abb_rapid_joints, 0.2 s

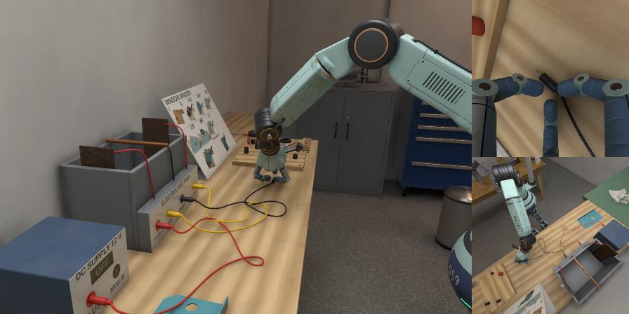R joints 29 46 83 135 -43 108, 454 -428 21, -12 -55 -83, 20 80 -56, 19, tips 0 -18 132, 15 9 132, -15 9 132. Torso joints 262. Camera 516 731 470, 5 -95 -31, -100 -6 1
MoveAbsJ [29.5,45.7,82.9,135.3,-42.8,108.4], vmax, fine, tool0;
g_MoveTo 19.2;
Set_thumb [0.0,-17.6,132.2];
Set_index [15.1,9.1,132.3];
Set_middle [-14.9,9.2,132.2];
Set_torso [262.5];

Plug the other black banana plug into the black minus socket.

MoveAbsJ [29.6,47.1,82.8,134.2,-41.8,109.7], vmax, fine, tool0;
g_MoveTo 19.5;
Set_thumb [0.0,-17.8,132.0];
Set_index [14.9,8.7,132.6];
Set_middle [-14.8,9.3,132.3];
